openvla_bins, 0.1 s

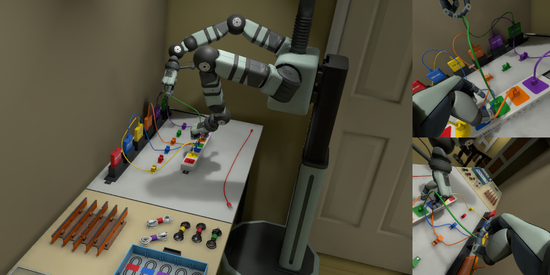R -160 -181 1880, -9 88 47, -25 43 -87, 0, tips 15 33 91, 16 44 92, 6 38 53, -9 36 47. L -33 3 1869, -3 65 76, 98 16 -11, 17, tips 14 -18 104, 13 -58 105, 5 -36 62, -8 -34 58. Base. Camera 945, 10 -88 -46

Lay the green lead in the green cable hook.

128 128 128 128 128 128 0 128 128 128 128 128 128 128 128 128 128 128 128 127 122 124 124 137 139 55 127 127 128 128 128 128 128 128 128 128 128 127 128 128 128
